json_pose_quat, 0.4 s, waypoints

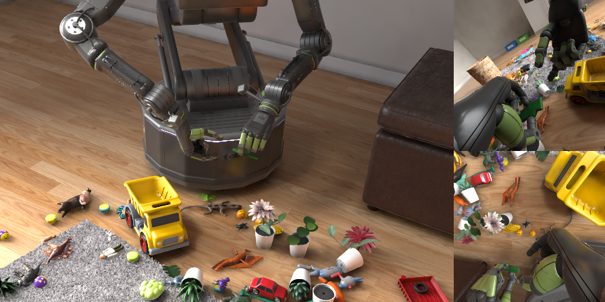R 390 -82 298, -5 95 -30, 15 -29 -95, 23, tips 15 20 125, 15 73 126, 6 44 75, -10 40 66, -21 39 60. L 391 1 260, 18 -31 -94, -78 54 -32, 11, tips 17 -28 107, 18 -64 108, 6 -45 63, -10 -43 56, -22 -42 50. Camera 1688 -386 1119, -82 21 -53, 23 97 3
{"right": {"position": [0.390, -0.082, 0.298], "rotation": [0.593, -0.802, -0.074, -0.023], "gripper": 0.023, "thumb": [0.015, 0.020, 0.125], "index": [0.015, 0.073, 0.126], "middle": [0.006, 0.044, 0.075], "ring": [-0.010, 0.040, 0.066], "little": [-0.021, 0.039, 0.060]}, "left": {"position": [0.391, 0.001, 0.260], "rotation": [0.009, -0.447, 0.876, -0.179], "gripper": 0.011, "thumb": [0.017, -0.028, 0.107], "index": [0.018, -0.064, 0.108], "middle": [0.006, -0.045, 0.063], "ring": [-0.010, -0.043, 0.056], "little": [-0.022, -0.042, 0.050]}}

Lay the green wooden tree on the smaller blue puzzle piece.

{"right": {"position": [0.390, -0.073, 0.296], "rotation": [0.592, -0.802, -0.074, -0.024], "thumb": [0.014, 0.021, 0.124], "ring": [-0.010, 0.041, 0.066], "little": [-0.021, 0.040, 0.060]}, "left": {"position": [0.394, -0.010, 0.263], "rotation": [0.010, -0.443, 0.877, -0.185], "gripper": 0.000, "thumb": [0.017, -0.033, 0.104], "index": [0.019, -0.054, 0.104], "middle": [0.006, -0.044, 0.063], "ring": [-0.010, -0.044, 0.055]}}
